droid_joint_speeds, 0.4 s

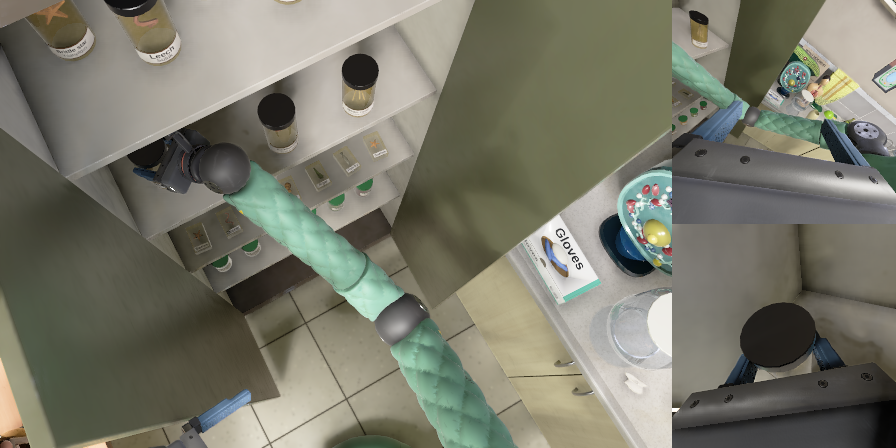R joints 48 6 -22 89 -144 71 -8, 1004 7 96, 67 55 -50, 63 -78 0, 65. L joints 63 32 -26 144 -87 73 39, 449 5 349, 10 -92 -38, -92 -23 32, 110. Torso joints 872. Camera 462 -98 1126, 23 -13 -96, -49 -87 0

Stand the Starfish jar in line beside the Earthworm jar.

[0.03, 0.00, 0.00, 0.01, 0.01, 0.03, 0.02, 0.50, 0.00, 0.00, 0.00, 0.00, 0.00, 0.00, 0.00, 0.00, 0.000]
